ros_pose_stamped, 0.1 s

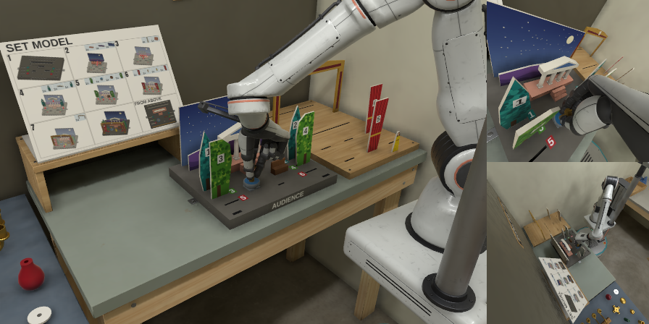R 472 253 884, 8 5 -100, 57 -82 0, 0, tips 21 55 176, 34 77 178, 9 74 177, -14 61 80, -31 59 73. Base. Camera -344 761 1436, 76 -44 -48, -50 -86 1
pose: {position: {x: 0.4719, y: 0.2534, z: 0.8845}, orientation: {x: -0.952, y: -0.301, z: -0.045, w: 0.012}}
gripper: {position: 0.0000}
thumb: {thumb_x: 0.0213, thumb_y: 0.0554, thumb_z: 0.1762}
index: {index_x: 0.0339, index_y: 0.0771, index_z: 0.1781}
middle: {middle_x: 0.0089, middle_y: 0.0736, middle_z: 0.1775}
ring: {ring_x: -0.0141, ring_y: 0.0605, ring_z: 0.0803}
little: {little_x: -0.0309, little_y: 0.0588, little_z: 0.0728}
base: {forward: 0.0000, left: 0.0000, turn_left: 0.000}

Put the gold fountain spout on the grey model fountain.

pose: {position: {x: 0.4721, y: 0.2530, z: 0.8798}, orientation: {x: -0.952, y: -0.301, z: -0.046, w: 0.012}}
thumb: {thumb_x: 0.0233, thumb_y: 0.0618, thumb_z: 0.1743}
index: {index_x: 0.0326, index_y: 0.0707, index_z: 0.1761}
middle: {middle_x: 0.0091, middle_y: 0.0734, middle_z: 0.1781}
ring: {ring_x: -0.0148, ring_y: 0.0605, ring_z: 0.0794}
little: {little_x: -0.0303, little_y: 0.0587, little_z: 0.0729}
base: {forward: 0.0001, left: -0.0001, turn_left: 0.000}
